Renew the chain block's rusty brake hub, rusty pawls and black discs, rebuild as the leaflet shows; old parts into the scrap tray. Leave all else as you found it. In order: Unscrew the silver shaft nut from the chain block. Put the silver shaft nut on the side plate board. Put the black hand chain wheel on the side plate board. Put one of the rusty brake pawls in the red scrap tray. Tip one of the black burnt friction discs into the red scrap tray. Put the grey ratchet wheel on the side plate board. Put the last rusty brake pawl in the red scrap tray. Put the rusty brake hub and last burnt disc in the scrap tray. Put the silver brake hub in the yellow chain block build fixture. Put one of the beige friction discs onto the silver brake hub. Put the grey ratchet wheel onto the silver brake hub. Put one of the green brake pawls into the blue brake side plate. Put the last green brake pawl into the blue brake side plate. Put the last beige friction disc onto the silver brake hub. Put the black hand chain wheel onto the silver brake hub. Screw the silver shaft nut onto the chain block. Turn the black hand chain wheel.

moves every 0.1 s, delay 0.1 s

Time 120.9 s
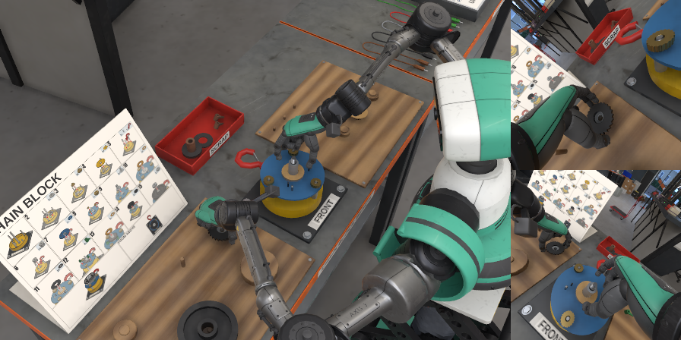C551 R522757468493598482406500533041t516509624i515585625m506543569r490541562l478540556e604712535 L479787438500600500558500419067t515495625i523413625m506414625r490460566l478461559e519728338

R505478533504496498500r500500502l500500502 Lt500496500i500505500m500500499
R507493549506495498500t499499500m500500502r500500502 L500500501t500501500i500505500m500499500
R508503555508494498500t499500500e530507514 Li501500500
R508514553510493498500m500500501e529509513 Lt500492500i500502500m500505500r500500499
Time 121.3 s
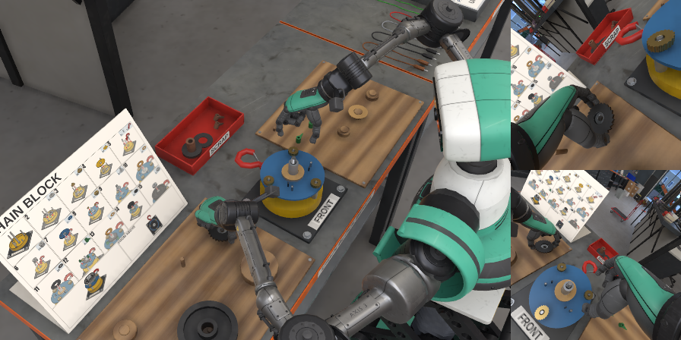C551 R524749482496599488404500528043t515507624i515586625m506543574r490540565l478540558e612711538 L478787438500600500558500419064t515494625i524417626m506415625r490460566l478461559e519727338

R507522549513491497500l501499501e525510511 Lt501483499i499506499m500509498r500500497l501500497
R507532543516489497500e519513508 Lt501477498i499510499m500511498
R506538539517488497500 Li499510499m500511498r500500497
R505542533515489498500 Lt501478497i499512499m500513498r500500497l501500498
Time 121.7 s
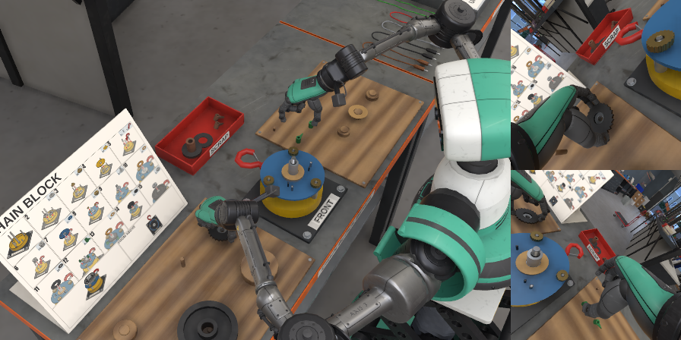C551 R527759502501600506401500514042t515507624i515586625m506543574r490540566l479539559e622715543 L479787438500600500558500419059t515491625i524417625m506417625r490460563l479461557e519727338

R505544526512492499500 Ll501500498
R504541519508495500500 Lr500500497l500500498
R503536514 Lr500499497l500500498
R501525509501499500500e503506501 L500497500
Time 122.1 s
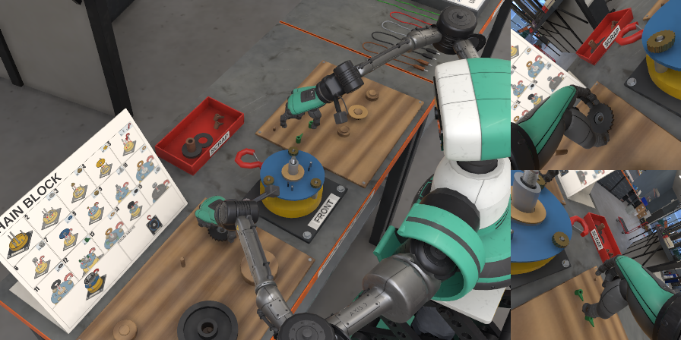C551 R529776512501598520400500504042t515507624i515586625m506543574r490540566l479539559e626722545 L478787438500600500558500419059t515492624i524418625m506418625r490460560l479461554e519727338

R500512504e503501501 L501493500t501477498r500499498l500499498
R500502501 L501487500
L501482499
L500476499m500511498r500499498l500499499
